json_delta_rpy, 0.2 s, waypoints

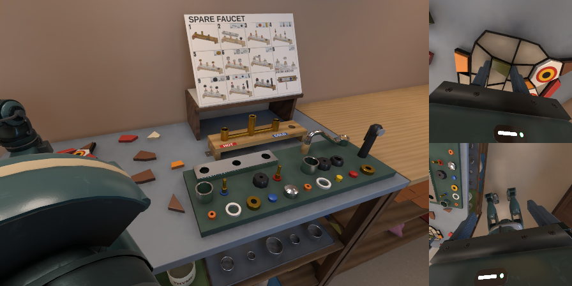R 349 -46 352, 0 0 -100, 0 -100 0, 110. L 42 686 31, 1 0 -100, 27 96 1, 44. Base. Head 45 34. Camera 92 62 436, 58 58 -57, 71 -71 0

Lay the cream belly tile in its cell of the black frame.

{"left": {"position": {"x": 2.8, "y": 0.0, "z": 15.0}}, "base": {"forward": -0.3, "left": 0.1, "turn_left": 0.0}}
